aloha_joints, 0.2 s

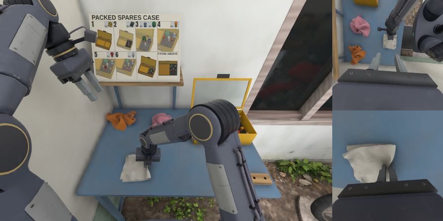R joints -38 55 -3 95 -11 37 42, 408 98 17, -1 15 -99, 7 -99 -15, 8. L joints -46 20 -59 56 15 112 -95, 430 226 443, 0 -30 -95, -100 0 0, 40. Torso joints 475. Base. Head 0 41. Camera 56 1 696, 75 0 -66, 0 -100 0
[-0.810, 0.348, -1.034, 0.981, 0.270, 1.953, -1.663, 0.37, -0.667, 0.966, -0.051, 1.662, -0.191, 0.652, 0.730, 0.07, 0.475, 0.000, 0.000, 0.000, 0.001, 0.722]

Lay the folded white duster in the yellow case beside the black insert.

[-0.809, 0.349, -1.034, 0.979, 0.271, 1.954, -1.663, 0.37, -0.668, 0.972, -0.052, 1.661, -0.191, 0.649, 0.731, 0.06, 0.475, 0.000, 0.000, 0.000, 0.001, 0.722]
